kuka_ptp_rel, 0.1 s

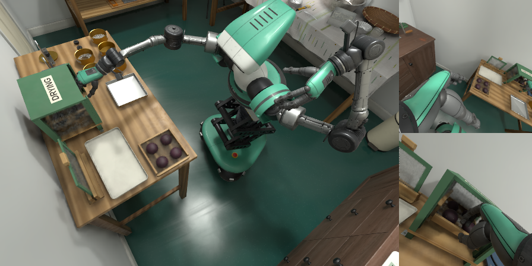R joints 118 29 -89 54 -111 36 -153, 864 -177 131, 46 9 -88, 87 15 47, 22, tips 15 28 124, 24 65 125, 7 65 125, -10 40 66, -22 39 59. L joints 75 116 31 108 -48 110 -74, 244 286 432, 46 -63 -63, -65 -72 24, 96, tips 15 12 123, 21 -106 124, 4 -106 125, -13 -107 122, -28 -104 102. Torso joints 85. Base. Camera 699 576 891, -27 -43 -86, -91 41 8

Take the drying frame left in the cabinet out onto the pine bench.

R: PTP_REL {A1 -0.54, A2 -0.80, A3 -0.02, A4 -1.32, A5 0.31, A6 -0.63, A7 -0.63}
L: PTP_REL {A1 -0.04, A2 -0.09, A3 -0.08, A4 0.04, A5 -0.10, A6 -0.04, A7 -0.02}
